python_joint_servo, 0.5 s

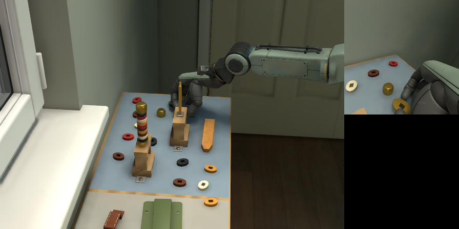R joints 0 -8 90 -6 -39 47, 558 21 15, 24 34 -91, 82 -58 0, 10, tips 22 34 129, 24 75 131, 8 52 84, -13 49 75. Torso joints 772. Camera 33 1152 813, 37 -76 -54, -90 -43 0
arm.servo_j([0.005, -0.141, 1.579, -0.110, -0.688, 0.816])
arm.gripper.move(0.010)
arm.move_thumb(0.022, 0.034, 0.129)
arm.move_index(0.024, 0.075, 0.131)
arm.move_middle(0.008, 0.052, 0.084)
arm.move_ring(-0.013, 0.049, 0.075)
torso.move(0.772)

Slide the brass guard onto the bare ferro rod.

arm.servo_j([0.183, -0.145, 1.760, 0.486, -0.893, 0.197])
arm.gripper.move(0.000)
arm.move_thumb(0.023, 0.046, 0.124)
arm.move_index(0.026, 0.063, 0.125)
arm.move_middle(0.008, 0.053, 0.077)
arm.move_ring(-0.013, 0.050, 0.069)
